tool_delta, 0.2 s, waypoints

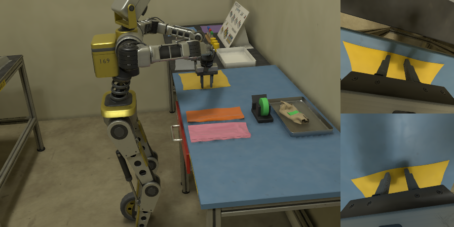R 152 818 1986, -1 99 10, -100 0 -9, 38. L 133 819 2219, 1 100 -4, 100 0 9, 38. Base. Camera 1713, -3 44 90, 100 6 0

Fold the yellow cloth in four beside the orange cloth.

R500500502500500500500 L500500502 B500500500
